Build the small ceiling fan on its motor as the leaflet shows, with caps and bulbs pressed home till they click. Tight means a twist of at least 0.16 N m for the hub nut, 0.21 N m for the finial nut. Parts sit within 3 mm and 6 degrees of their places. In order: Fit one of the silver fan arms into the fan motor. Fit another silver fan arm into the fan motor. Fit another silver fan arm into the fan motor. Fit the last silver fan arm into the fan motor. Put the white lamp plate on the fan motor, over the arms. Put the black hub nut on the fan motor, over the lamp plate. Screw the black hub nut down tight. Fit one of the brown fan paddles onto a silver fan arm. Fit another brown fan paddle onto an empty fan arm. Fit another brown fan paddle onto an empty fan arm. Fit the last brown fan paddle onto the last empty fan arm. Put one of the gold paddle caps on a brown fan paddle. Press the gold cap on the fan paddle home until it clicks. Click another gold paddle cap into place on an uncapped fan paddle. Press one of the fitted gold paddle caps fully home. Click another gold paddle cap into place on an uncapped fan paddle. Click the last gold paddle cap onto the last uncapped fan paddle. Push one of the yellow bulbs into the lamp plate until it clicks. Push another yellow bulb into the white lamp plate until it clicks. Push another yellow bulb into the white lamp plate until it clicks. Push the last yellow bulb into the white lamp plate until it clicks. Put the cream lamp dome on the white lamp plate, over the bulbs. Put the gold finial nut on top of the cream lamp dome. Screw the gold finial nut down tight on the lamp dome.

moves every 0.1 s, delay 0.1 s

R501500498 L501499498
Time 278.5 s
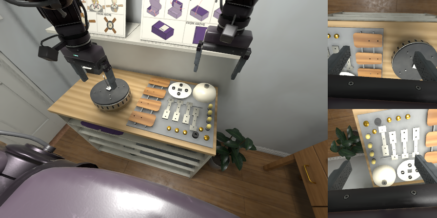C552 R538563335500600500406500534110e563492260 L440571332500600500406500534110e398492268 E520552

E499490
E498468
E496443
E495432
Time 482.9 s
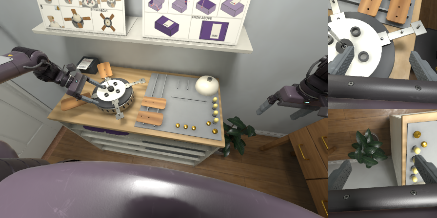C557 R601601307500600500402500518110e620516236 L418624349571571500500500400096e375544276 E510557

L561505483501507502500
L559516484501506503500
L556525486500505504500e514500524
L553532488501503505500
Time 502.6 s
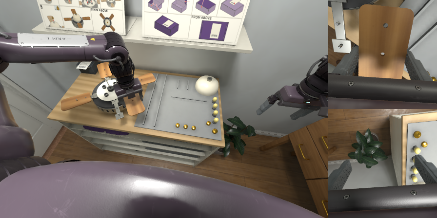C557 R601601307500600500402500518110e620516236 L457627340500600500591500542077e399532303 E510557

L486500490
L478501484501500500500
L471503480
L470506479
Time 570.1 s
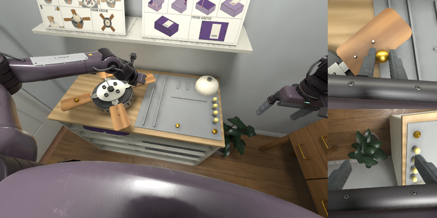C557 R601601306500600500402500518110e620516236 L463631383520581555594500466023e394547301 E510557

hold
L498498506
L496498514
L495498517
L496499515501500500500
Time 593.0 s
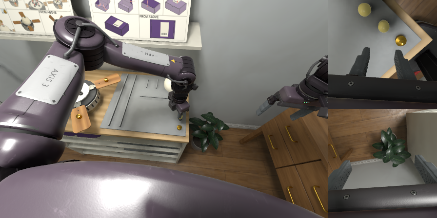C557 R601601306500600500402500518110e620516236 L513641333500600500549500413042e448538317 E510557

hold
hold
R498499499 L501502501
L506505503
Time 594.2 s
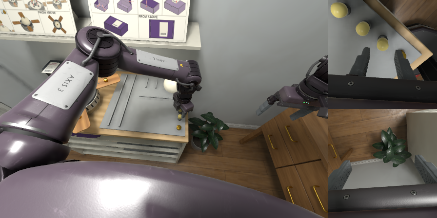C557 R601601306500600500402500518110e620516236 L519647337500600500549500413042e456543316 E510557

L500506499
L500513499
L499518500
L499521500
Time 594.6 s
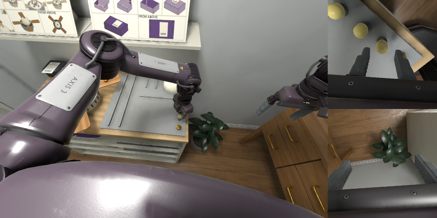C557 R601601306500600500402500518110e619516236 L519651337500600500549500413042e457545316 E510557

L499519499
L499514499
L499507499501500499500
hold
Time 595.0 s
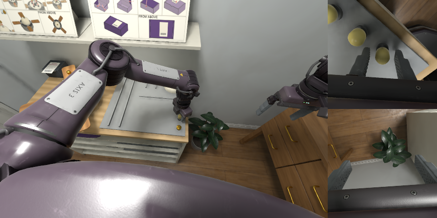C557 R601601306500600500402500518110e619516236 L519659337500600500549500413042e459550315 E510557

hold
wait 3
L498499500
hold
hold
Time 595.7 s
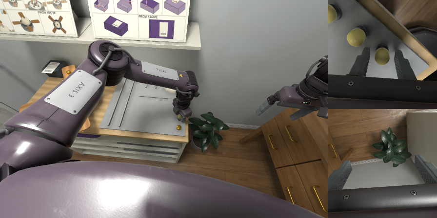C557 R601601306500600500402500518110e619516236 L519659337500600500549500413042e458550316 E510557

L499499499
hold
L499499499500500500460
L499499499500500500460
L499499499500500500460
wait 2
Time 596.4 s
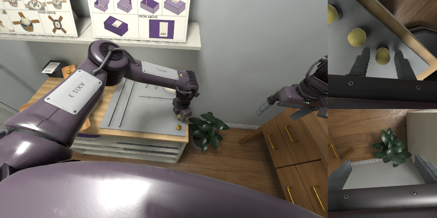C557 R601601306500600500402500518110e619516236 L519659337500600500549500413039e458550316 E510557

L499500499500500500468
hold
hold
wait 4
L498494499
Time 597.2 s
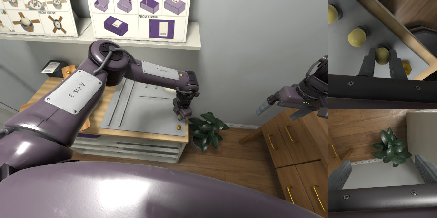C557 R601601306500600500402500518110e620516236 L519659337500600500549500413022e459550316 E510557

L498488499
L498483499
L496481499
L492481500500499500500
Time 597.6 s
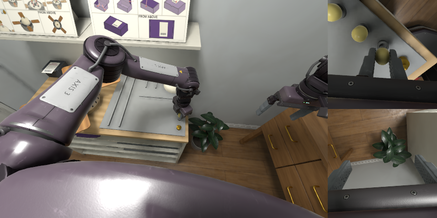C557 R601601306500600500402500518110e619516236 L519654337500600500549500413022e457548316 E510557

L486482501500497500500
L474480502500494500500
L461478504500491500500
L448479505499489500500
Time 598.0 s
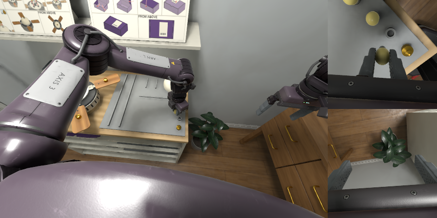C557 R601601306500600500402500518110e619516236 L510645338500600501555500417022e449542317 E510557

L439481506499487500500
L436483506500486500500e448488492
L436485505500485501500e448488487
L436487505499485501500e450491483
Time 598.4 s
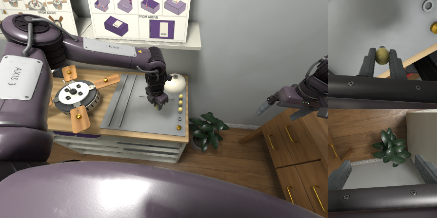C557 R601601306500600500402500518110e620517236 L484638341500600500571500429022e425537315 E510557

L435487506499485501500
L435487506499485501500
L435489505499485501500
L434489504499485501500
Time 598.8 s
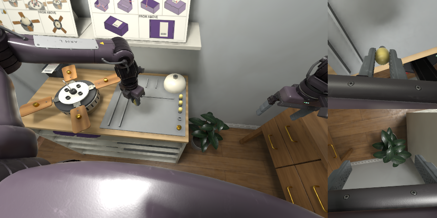C557 R601601306500600500402500518110e620516236 L456632343500600499585500448022e403533306 E510557

L435489505499485501500
L435490505498484501500e473501475
L435490505498484501500e478500477
L435491505499484501500e482501479
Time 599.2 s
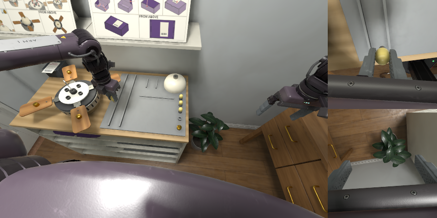C557 R601601306500600500402500518110e620516236 L427627346500600496595499470022e387534293 E510557

L436493505500483501500e485502481
L436495506500483501500
L435496507500482501500
L435499508501480501500
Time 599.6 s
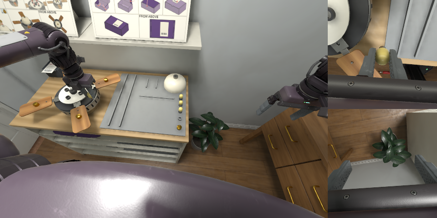C557 R601601307500600500402500518110e620516236 L398625349500600496600500496022e380535284 E510557

L437502509502480501500
L441505509503480501500
L449507509504481501500
L464506508503486502500
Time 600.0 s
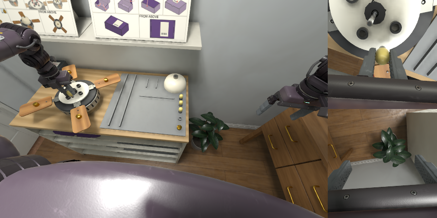C557 R601601307500600500402500518110e621516236 L371626353501600499596499527022e379538282 E510557

L479504505502492502500
L492501502501496501500
hold
hold
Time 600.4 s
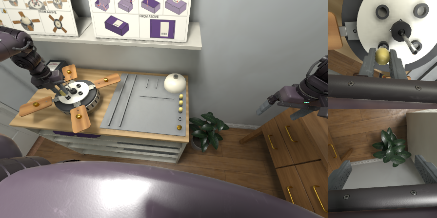C557 R601601307500600500402500518110e621516236 L362628355500600501593500538022e380539284 E510557

hold
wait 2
L502499499
hold
L502499498
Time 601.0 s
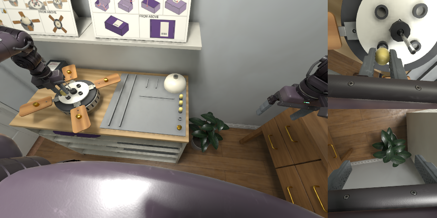C557 R601601307500600500402500518110e621516236 L363628355500600501593500538022e380539284 E510557

hold
hold
hold
L500500499
L500503499
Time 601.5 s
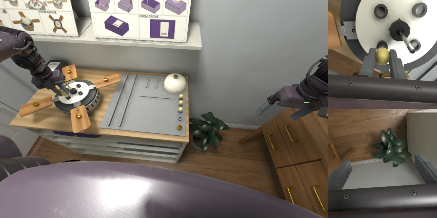C557 R601601307500600500402500518110e621516236 L363628355500600501593500538022e380539284 E510557

L500506498
L501507498
L501507499
hold
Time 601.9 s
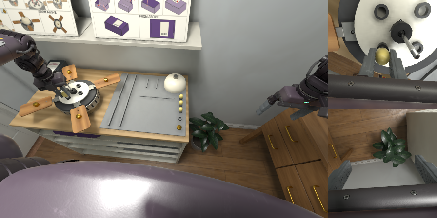C557 R601601307500600500402500518110e620516236 L363631354500600501593500538022e380540285 E510557

hold
hold
L500502498
L500504498
L500506498
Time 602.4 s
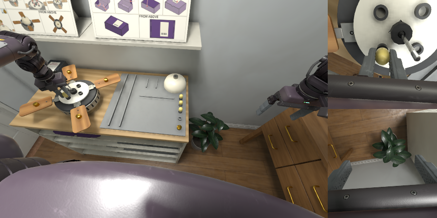C557 R601601307500600500402500518110e620516237 L362632355499600501593500538022e380541285 E510557

L500508498
L500510498
L500512498
hold
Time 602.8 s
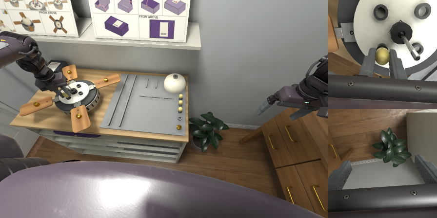C557 R601601307500600500402500518110e620516238 L362632356499600501593500538022e380541286 E510557

hold
hold
L500514498
L500516498
hold
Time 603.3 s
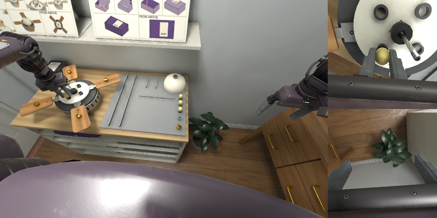C557 R601601307500600500402500518110e619516238 L362632356499600501592501538022e380541287 E510557

hold
hold
L500510498
L500506498
L500501499
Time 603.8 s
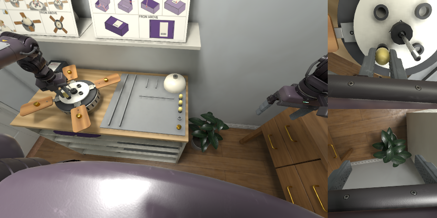C557 R601601307500600500402500518110e620516238 L362632356499600501592501538022e380541287 E510557

L500496499
hold
L501496498
hold
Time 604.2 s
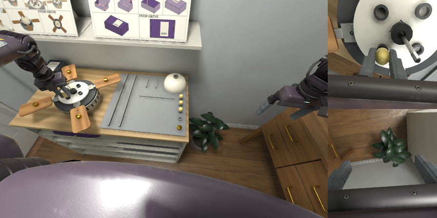C557 R601600307500600500402500518110e621516236 L363632354500600500593500538022e380541285 E510557

hold
L501498498
hold
R501500498
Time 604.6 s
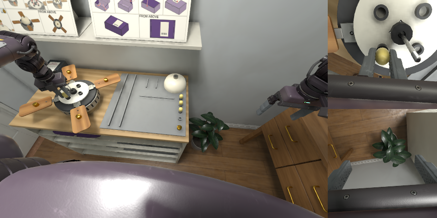C557 R601600306500600500402500518110e621516236 L363632354500600501593500538022e380541285 E510557

hold
L501499498
hold
hold
hold
L501499498500500500520
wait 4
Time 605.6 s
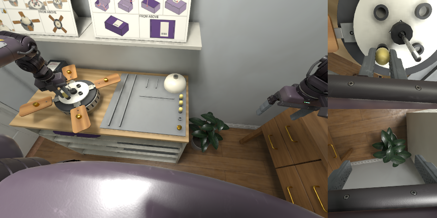C557 R601601306500600500402500518110e621516236 L363632355500600501593500538027e380541285 E510557

hold
L501497499
L500491499
L500485499
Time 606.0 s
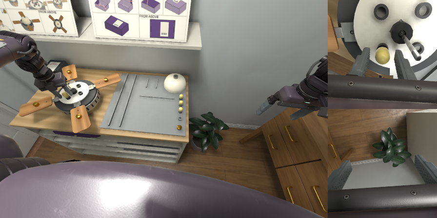C557 R601601307500600500402500518110e621516236 L363631354500600501593500538042e380541285 E510557

L501482499
L502481499
L503481499501501500500
L507481500501502501500
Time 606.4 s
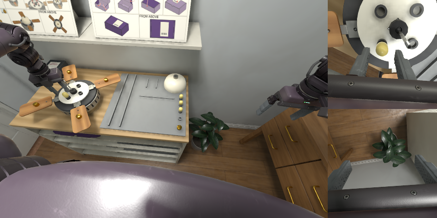C557 R601601306500600500402500518110e620516236 L363624355500600501593500537042e380539284 E510557

L517479502503505501500
L529480506505508502500
L544489508506512502500
L556498509507514502500
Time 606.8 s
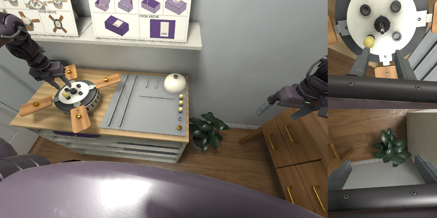C557 R601601307500600500402500518110e621516236 L370617356498600506595500531042e377537280 E510557

L562505506506515501500
L563509502504515500500e505497508
L562511500502514500500e509495514
L561512498501513499500e512496518
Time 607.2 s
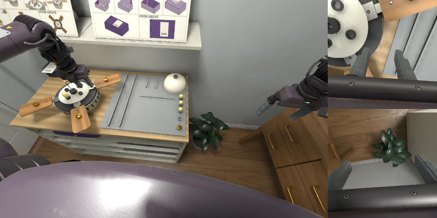C557 R601601307500600500402500518110e620516236 L399619360499599515600501506042e377537280 E510557

L562513496500513499500e516495522
L561514495500513500500
L561514496500513500500
L561514496500513499500
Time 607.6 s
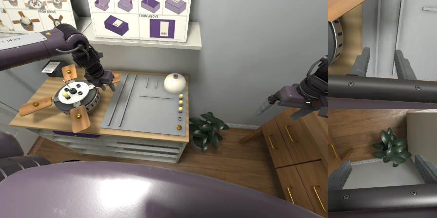C557 R601600307500600500402500518110e620516236 L427625359502599515599501486042e384535289 E510557

L562513497500513499500
L561514497500512500500
L561514498501512499500e538501529
L560513498501512499500
